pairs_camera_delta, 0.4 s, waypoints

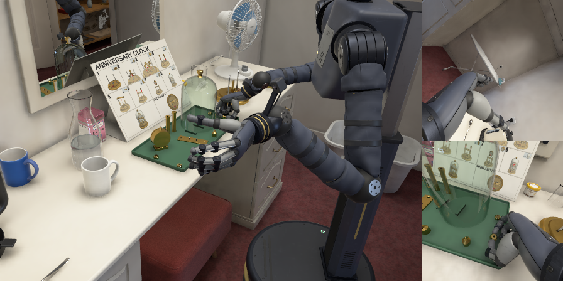R 53 -87 1654, -27 95 14, -85 -31 43, 5, tips 18 32 106, 18 61 108, 6 44 69, -10 40 61, -21 40 55. L -33 -11 772, -98 -9 -18, -10 -59 80, 96, tips 15 12 123, 21 -106 124, 4 -106 125, -13 -107 122, -28 -104 102. Camera 762, 5 -86 -51

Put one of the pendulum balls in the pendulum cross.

R: position x=+1 y=-16 z=-9 rotation rx=+0.0 ry=+0.0 rz=+0.1 grip=-3 thumb thumb_x=+0 thumb_y=+2 thumb_z=-1 index index_x=+1 index_y=-2 index_z=-2 middle middle_x=+0 middle_y=+0 middle_z=-1 ring ring_x=+0 ring_y=+1 ring_z=-1 little little_x=+0 little_y=+1 little_z=+0 | L: position x=+0 y=+0 z=+0
